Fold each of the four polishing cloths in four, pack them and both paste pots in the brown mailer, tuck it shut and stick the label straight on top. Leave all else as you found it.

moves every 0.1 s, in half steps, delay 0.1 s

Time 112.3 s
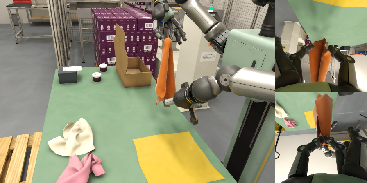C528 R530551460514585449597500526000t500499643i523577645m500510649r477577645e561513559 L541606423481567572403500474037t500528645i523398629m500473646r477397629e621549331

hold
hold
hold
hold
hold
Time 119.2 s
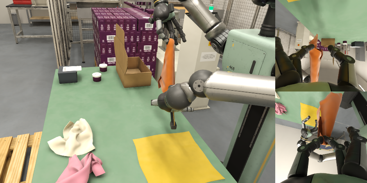C528 R533552458521586454578513561000t500499643i523577645m500510649r477577645e563509554 L530605420500560580400500500037t500528645i523398629m500473646r477397629e609548337

R507498499500480506500 L494496500504512500500
R507498499500482506500 L495498502504512500500
R507498499500482506500 L494498504504512500500
R507498499499480508500 L493496508504512500500
R507498499497480507500 L492494510503512499500
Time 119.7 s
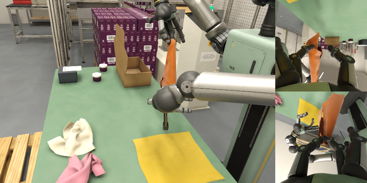C528 R534551458524587458563519575000t500499643i523577645m500510649r477577645e565505550 L528604421511556582401500513037t500528645i523398629m500473646r477397629e601547343

R507500499498482506500 L493496512503512499500
R507500499500482506500 L492496514504512500500
R507498499500482506500 L492496514504512500500
R507498499500482506500 L492494514504512500500
R507498499499480508500 L493494519504512500500
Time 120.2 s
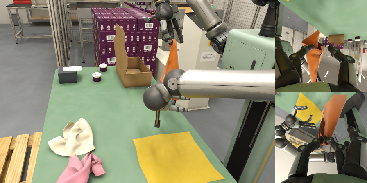C528 R535552457526588461550522584000t500499643i523577645m500510649r477577645e566503548 L526603424520553582403501524037t500528645i523398629m500473646r477397629e595546348

R507498499499480508500 L494496519504512500500
R507500499500482506500 L494494519504512500500
R507498499499486504500 L496494516503508499500
R505498498499490504500 L497496512502506501500
hold
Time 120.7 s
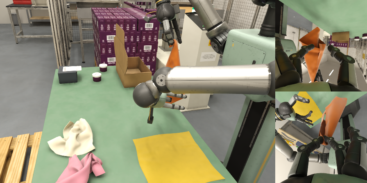C528 R536551457527589464535526590000t500499643i523577645m500510649r477577645e568500545 L524602428529550581406500533037t500528645i523398629m500473646r477397629e588546356

hold
hold
R504500501
hold
hold
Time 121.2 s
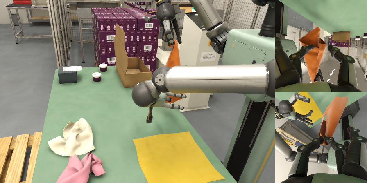C528 R536552456527590464533526591000t500499643i523577645m500510649r477577645e569500544 L524602428529550581406500534037t500528645i523398629m500473646r477397629e587546356

hold
hold
hold
hold
hold
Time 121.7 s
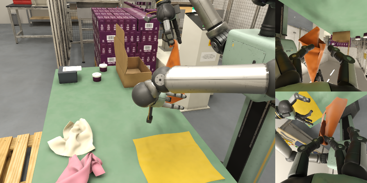C528 R536552456527590464533526591000t500499643i523577645m500510649r477577645e568500545 L524602428529550581406500534037t500528645i523398629m500473646r477397629e587546356

hold
hold
hold
hold
hold
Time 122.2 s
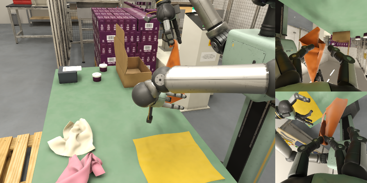C528 R536552456527589464533526591000t500499643i523577645m500510649r477577645e568500545 L524602428529550581406500534037t500528645i523398629m500473646r477397629e587546356

hold
hold
hold
hold
L508502507505500498500
L512508513510498496500
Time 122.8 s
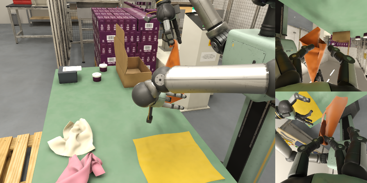C528 R536552456527590464533526591000t500499643i523577645m500510649r477577645e568500545 L524602428529550581406500534037t500528645i523398629m500473646r477397629e587546356

L516512519517496494500
L521512523522494494500
L523514529525494493500
L522510530525494493500
L520508532525494493500
